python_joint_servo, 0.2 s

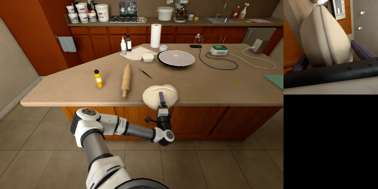R joints -41 82 125 124 33 -96 -23, 773 -107 964, 99 3 13, -13 0 99, 110. Torso joints 680. Base. Head 0 42. Camera 254 0 1479, 74 0 -67, 0 -100 0
arm.servo_j([-0.711, 1.436, 2.180, 2.157, 0.585, -1.674, -0.408])
arm.gripper.move(0.110)
torso.move(0.680)
base.move(0.000, 0.000, 0.000)
head.move(0.000, 0.732)

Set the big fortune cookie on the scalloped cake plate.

arm.servo_j([-0.717, 1.444, 2.173, 2.147, 0.573, -1.644, -0.415])
